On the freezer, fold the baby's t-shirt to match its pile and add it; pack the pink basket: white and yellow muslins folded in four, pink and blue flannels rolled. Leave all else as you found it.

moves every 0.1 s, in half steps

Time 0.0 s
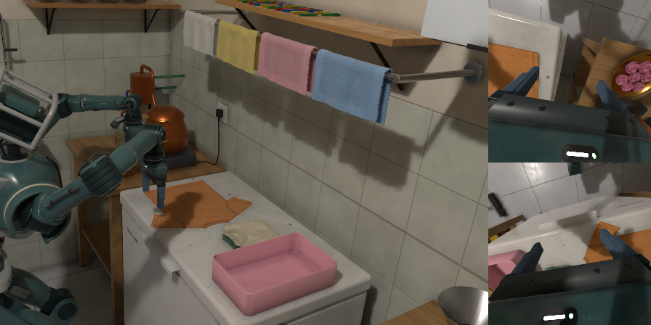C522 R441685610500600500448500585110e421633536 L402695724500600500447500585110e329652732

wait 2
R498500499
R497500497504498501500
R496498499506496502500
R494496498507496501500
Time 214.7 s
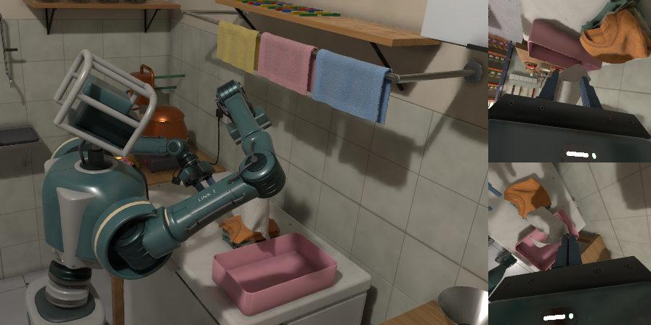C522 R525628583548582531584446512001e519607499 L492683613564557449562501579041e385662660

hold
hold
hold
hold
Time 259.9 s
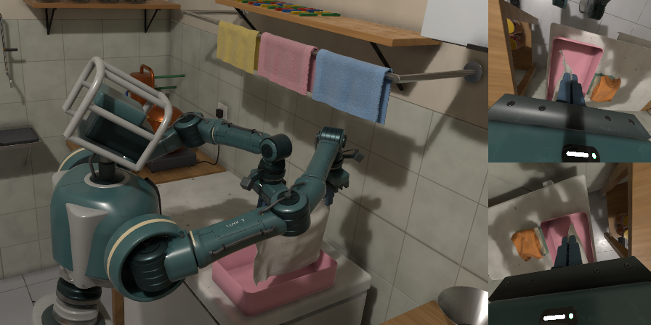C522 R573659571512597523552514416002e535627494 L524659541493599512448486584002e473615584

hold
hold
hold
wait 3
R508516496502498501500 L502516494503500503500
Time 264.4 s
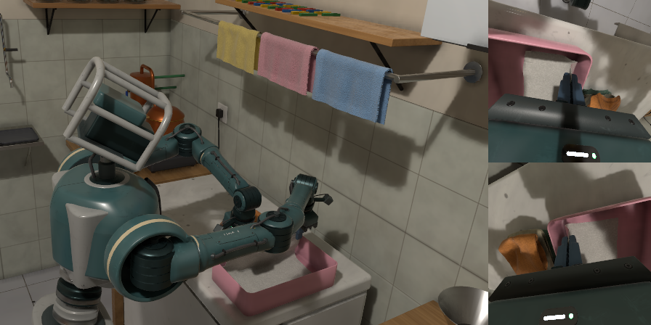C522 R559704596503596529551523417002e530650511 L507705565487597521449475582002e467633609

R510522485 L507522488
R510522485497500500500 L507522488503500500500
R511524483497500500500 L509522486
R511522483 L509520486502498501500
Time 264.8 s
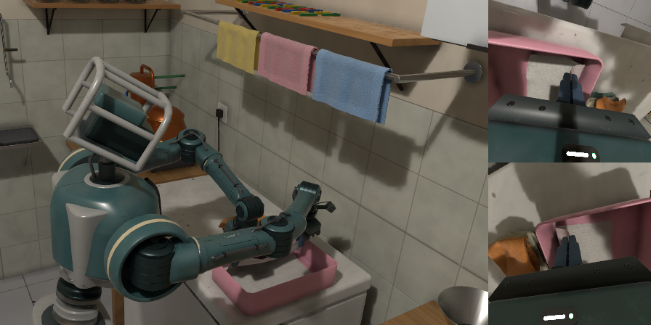C522 R562709593502596527551522417002e531653510 L509710563486596523449473582002e471636606

R510522482497500503500 L509522486503498503500
R508522484 L509522486
R510522485499498502500 L509522486
R511522483497498500500 L509520486
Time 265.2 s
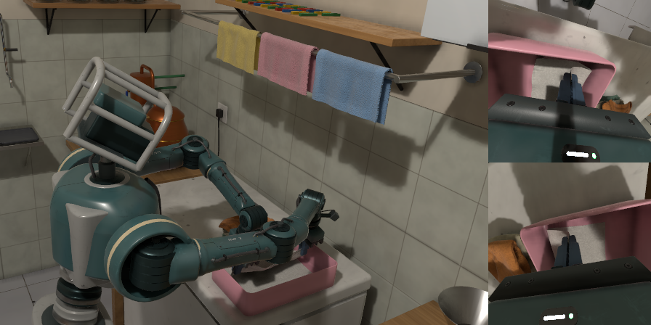C522 R564714589501597525551521417002e532655508 L511714560485596524449472581002e473639601

R511520483 L509520486502500501500
R511520483499500502500 L507520485
R510522482 L507520485
R510522482 L510522485e508506481
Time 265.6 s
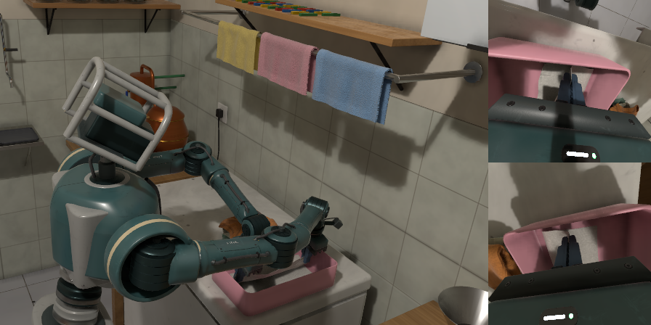C522 R566719585500597524551521417002e532657506 L513719556484596525449471581002e476643597

R511520483 L510520485e508508481
R511518483499498502500 L509518486e506514487
R506512489 L505512491e503506490
R501504498500500500500 Le502500494
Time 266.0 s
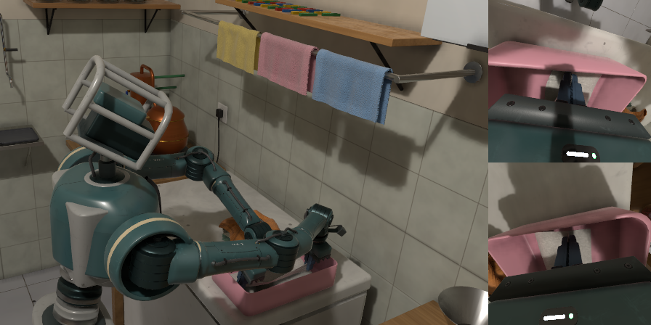C522 R568723582499597524552521417002e533659504 L515723554485596525449471581002e477644594

hold
hold
hold
hold
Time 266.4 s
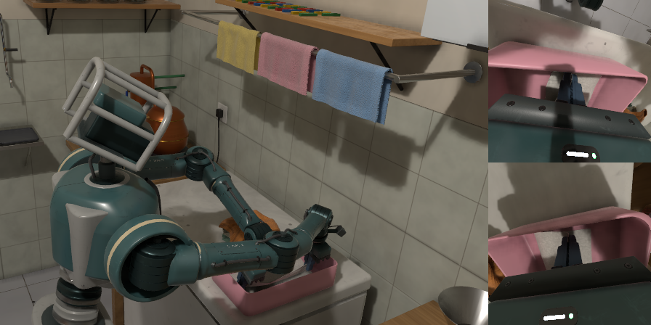C522 R568723582499597524551521417002e533659504 L515723554485596525449471581002e477644594

hold
R500500500500500500512 L500500500500500500512
hold
hold
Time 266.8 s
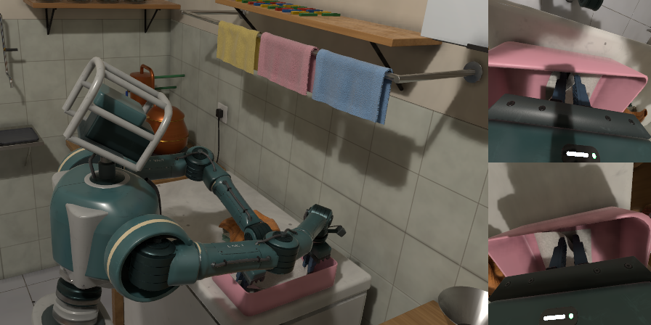C522 R568723582499597524551521417014e533659504 L515723554485596525449471581014e477644594

hold
hold
R501500498
L501498498
R500498497500500500503 L501498498500500500503
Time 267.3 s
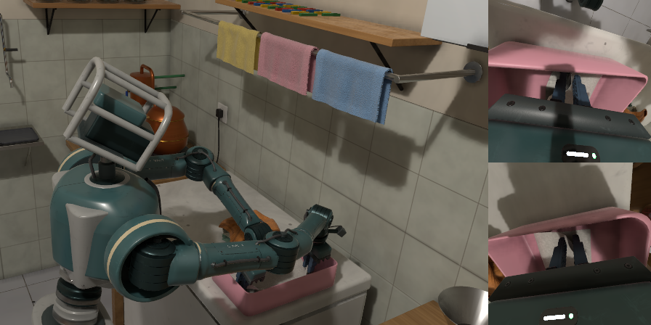C522 R568723582499597524551521417014e533659504 L515723554485596525449471581014e477644594

R502496494 L504498495
R508494491 L506494489
R507492488 L506492487
R509492486 L509492486
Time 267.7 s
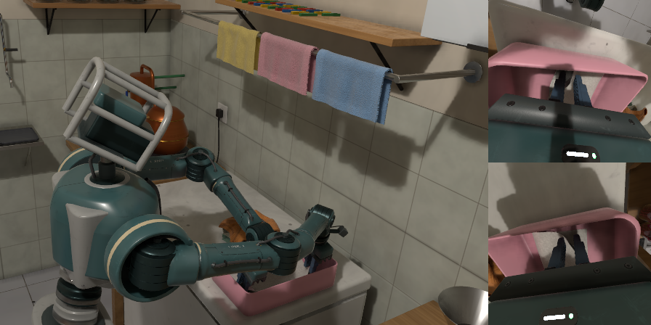C522 R569722580499597524551521417017e534659502 L516722552485596525449471581017e478644592

R509490486503500500503 L509490486498500499503
R509484486504500498500 L509484486497502497500
R509480486506500499500 L507480488495502496500
R509478486507502498500 L507480488494500498500
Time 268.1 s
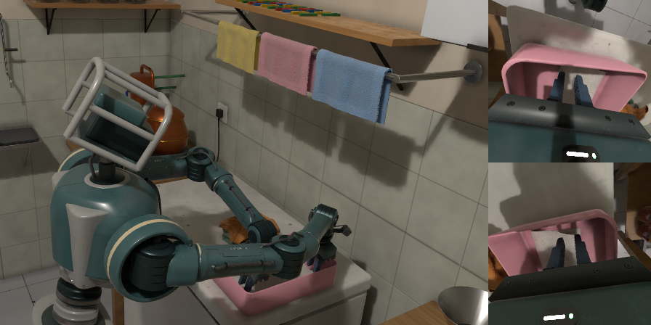C522 R571719577500597526552522417020e537658497 L518719549486596523449473582020e478643591

R506476489504502498505 L508476491494500498505
R502470494 L505468494
R501464498 L503464497
R503462497 L501464498
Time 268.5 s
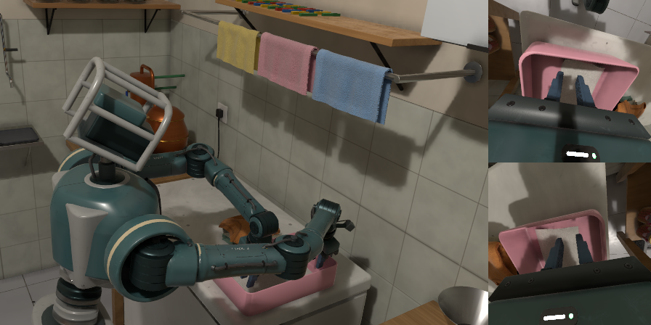C522 R572712576501596528551524417025e538655493 L519712547488597520449476583025e478640591

R501464496500500500505 L501464498500500500505
R503464497 L501464496
R501472498 L500472497
hold
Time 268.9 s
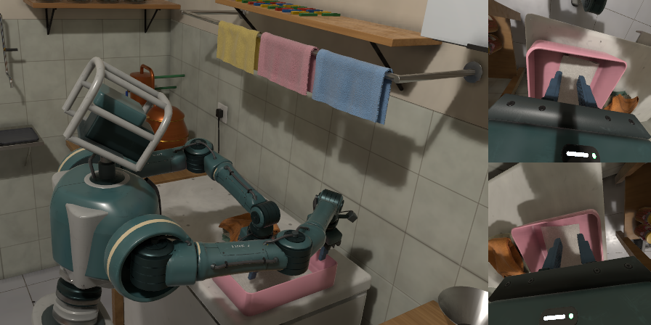C522 R573705575501596528551524417030e539651492 L519704547488597520449476583030e477637591

R500498500 L500498500
hold
hold
R483494489497512503500 L495498512497512497500e492486516
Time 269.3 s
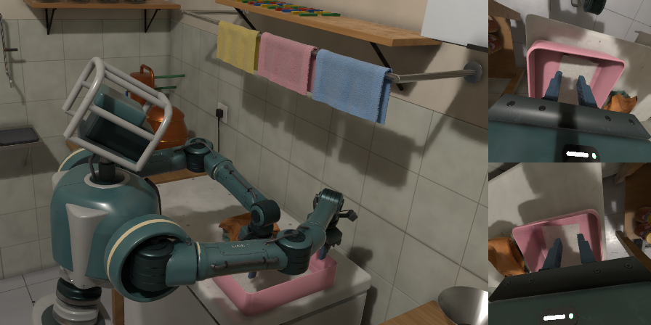C522 R572704575501596528550524417030e539651492 L519704547488597520450477583030e477637591

R465488479496524507503 L491494524494526495503e484482536
R458488473495530509500 L487490528492532494500
R459492474492530509500 L488492524491530495500
R461494475492530509500 L490496525491530495500
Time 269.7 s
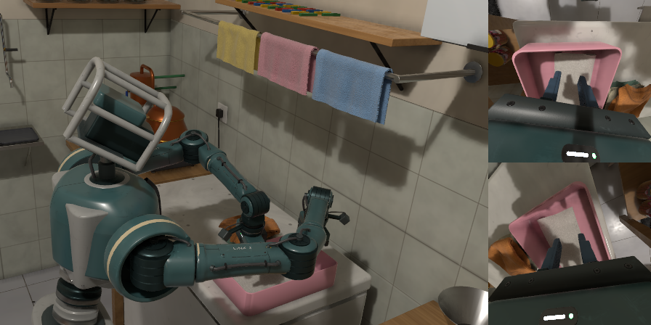C522 R563702569500597524529523407033e541649485 L516702552496599516469484594033e473634600

R461492475495530509500 L488498524492530494500
R459494477495528509500 L489496522492530494500
R461496478494528511500 L491496521493530496500
R464498478494530511500 L491498521493530496500
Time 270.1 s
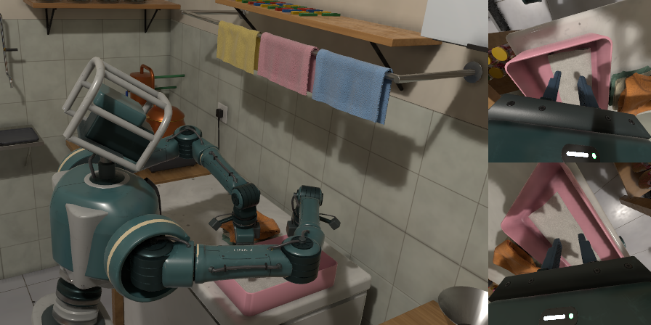C522 R554701564498598520506520402033e542647480 L514702557503599510492490599033e468634609

R464498478492530509503 L490500518492530494503
R463498479494528508500e501490486 L492500516492530494500
R463498479495528509500e501488486 L492500516491530495500
R464500481494530511500 L493498515491530495500
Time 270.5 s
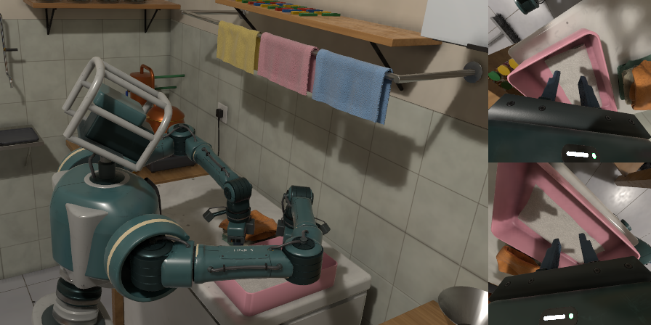C522 R546700559496599517483516403036e542645476 L512702561509600502515496599036e462635617

R464500481494530511500 L493500515494530495500
R464500481495530506500 L493500515495532496500e479502522
R463502482497530503500 L493502512497532497500e483502517
R460504483499530502500 L494502511501530498500e487502513
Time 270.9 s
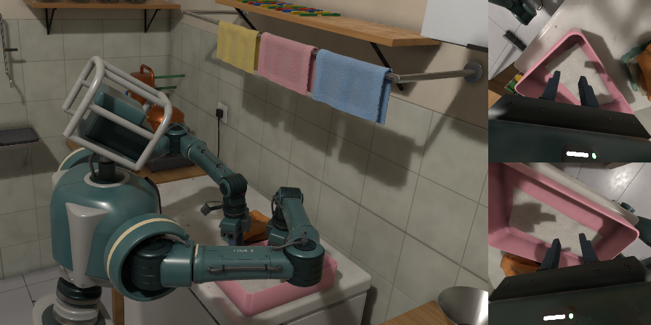C522 R538700555495599515460512409036e542644473 L511702564512599497538498593036e457637623

R458506481497530503503 L494504511501532498503e490506510
R457506486499530504500 L494506511501532498500e488506511
R458508488500532503500 L494508511501532498500e490504510
R459512487499532502500 L494510511503532500500
